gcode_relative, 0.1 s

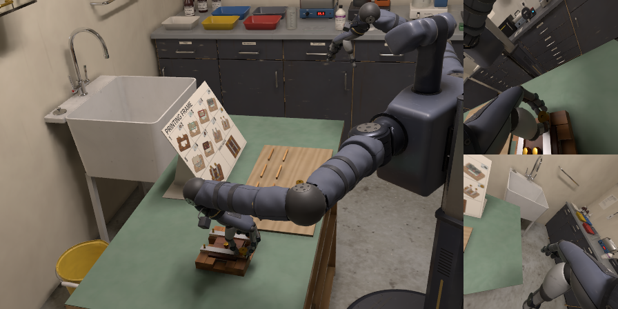R 538 -246 293, 0 0 -100, 100 0 0, 96, tips 15 -12 123, 21 106 124, 4 106 125, -13 107 122, -28 104 102. L 226 566 56, 0 0 -100, 63 77 0, 18, tips 15 -30 125, 24 -63 126, 6 -63 125, -10 -43 56, -22 -42 51. Base. Camera -607 1228 966, 68 -54 -50, -65 -75 -8

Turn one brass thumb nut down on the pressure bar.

T2 G91 G1 X-0.3 Y0.1 Z-0.3 A-0.1 B0.0 C1.7 S22.1
T2 M100 (thumb) 0.0 1.5 0.1
T2 M100 (index) -0.3 -1.6 0.0
T2 M100 (middle) 0.0 -1.6 0.1
